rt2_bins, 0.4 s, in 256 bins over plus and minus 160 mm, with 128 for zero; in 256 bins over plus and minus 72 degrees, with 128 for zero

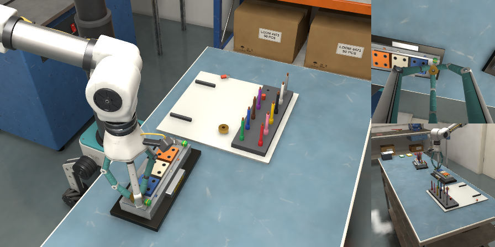R 497 -527 68, 0 0 -100, -27 -96 0, 20, tips 0 -16 198, 14 8 199, -14 8 199. Base. Camera 868 -935 754, -37 64 -67, 89 46 -5

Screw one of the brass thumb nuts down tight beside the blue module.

0 128 128 128 129 128 142 213 128 128 128 128 128 128 128 128 128 128 128 128
